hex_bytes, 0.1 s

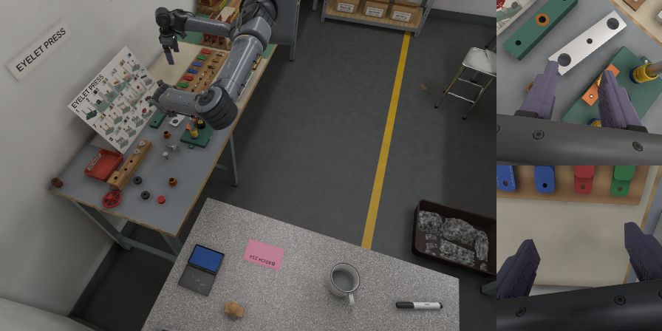R -423 984 1368, 0 100 0, -12 0 -99, 94. L -359 952 959, -14 76 64, 98 0 22, 45. Base. Camera 1919, -3 83 56, 100 4 0

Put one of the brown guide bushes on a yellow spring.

80080080080080080000079676088C8508237A684C800800800
